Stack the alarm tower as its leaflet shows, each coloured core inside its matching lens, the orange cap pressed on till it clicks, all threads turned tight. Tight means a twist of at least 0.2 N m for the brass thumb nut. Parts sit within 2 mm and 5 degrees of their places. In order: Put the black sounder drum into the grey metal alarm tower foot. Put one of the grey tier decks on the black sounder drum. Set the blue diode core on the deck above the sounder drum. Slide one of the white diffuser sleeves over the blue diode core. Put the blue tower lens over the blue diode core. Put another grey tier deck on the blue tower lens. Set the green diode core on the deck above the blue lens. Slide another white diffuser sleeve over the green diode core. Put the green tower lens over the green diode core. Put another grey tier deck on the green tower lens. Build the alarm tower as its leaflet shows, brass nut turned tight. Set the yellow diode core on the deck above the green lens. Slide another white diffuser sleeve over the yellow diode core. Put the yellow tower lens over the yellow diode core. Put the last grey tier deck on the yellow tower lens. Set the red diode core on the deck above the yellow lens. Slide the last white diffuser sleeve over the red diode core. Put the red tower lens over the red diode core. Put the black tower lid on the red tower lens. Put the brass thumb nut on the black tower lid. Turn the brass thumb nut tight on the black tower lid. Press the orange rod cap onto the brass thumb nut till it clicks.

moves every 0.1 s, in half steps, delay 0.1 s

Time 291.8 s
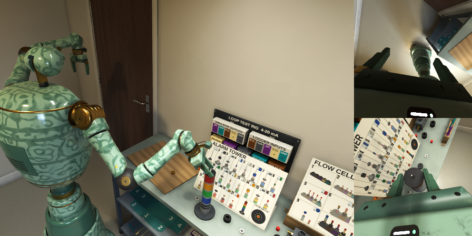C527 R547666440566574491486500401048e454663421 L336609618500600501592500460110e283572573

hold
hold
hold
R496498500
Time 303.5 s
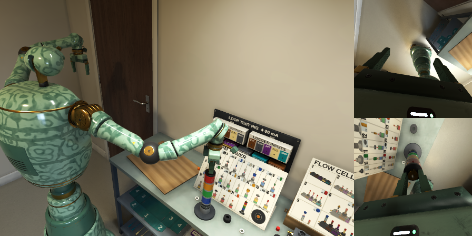C527 R546664441500600500486500401023e478630425 L337609618500600501592500460110e283572573

hold
R498500500500522500500
R498500500500564500495
R500500498500594500500
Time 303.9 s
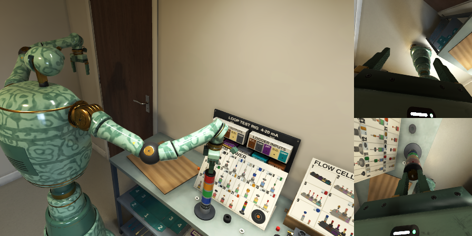C527 R545664441500600500474500403023e478630425 L337609618500600501592500460110e283572573

R500500498500604500500
R498500498498606500500
R498500498498606500500
R500500498498606500500
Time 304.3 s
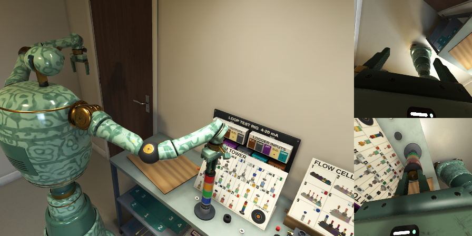C527 R546664441500600500415500447023e478628423 L337609618500600501592500460110e283572573

R500500498498606500500
R498500498498606500500
R498500498500606500500
R500500498500606500500
